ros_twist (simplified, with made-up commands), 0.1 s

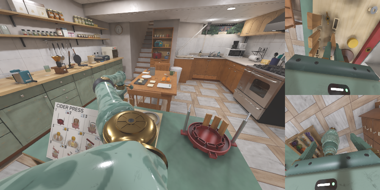R 298 -395 270, 0 1 -100, -57 -82 -1, 110. L -23 814 124, 0 -1 -100, -38 -92 1, 11. Base. Head 84 28. Camera 73 91 559, 9 88 -46, 100 -10 0

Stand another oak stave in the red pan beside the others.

right_twist: {linear: {x: 0.000, y: 0.000, z: 0.000}, angular: {x: 0.00, y: 0.00, z: 0.00}}
right_gripper: {position: 0.110}
left_twist: {linear: {x: 0.074, y: -0.034, z: 0.122}, angular: {x: 0.00, y: 0.01, z: 0.17}}
left_gripper: {position: 0.000}
cmd_vel: {linear: {x: 0.000, y: 0.000}, angular: {z: 0.00}}
head: {pan: 0.00, tilt: 0.00}
